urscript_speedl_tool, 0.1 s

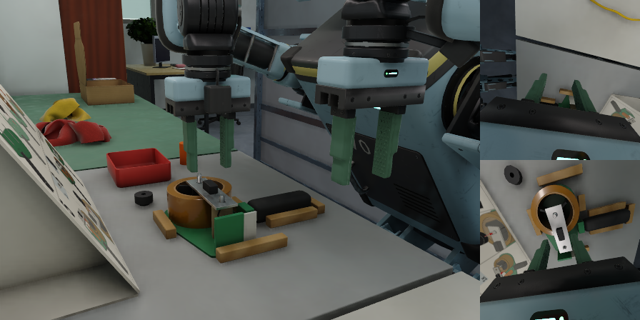R -44 171 559, 0 100 0, 90 0 44, 42. L 138 137 422, -1 100 0, -89 -1 -45, 50. Base. Camera 279, 0 29 96, 100 -1 0

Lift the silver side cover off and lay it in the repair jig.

speedl(in_tool([-0.001, 0.008, 0.096, 0.00, 0.01, -0.09]), a=5) # right
rq_move(186) # right
speedl(in_tool([0.000, 0.000, 0.000, 0.00, 0.00, 0.00]), a=5) # left
rq_move(139) # left
set_base([0.000, 0.000, 0.00])
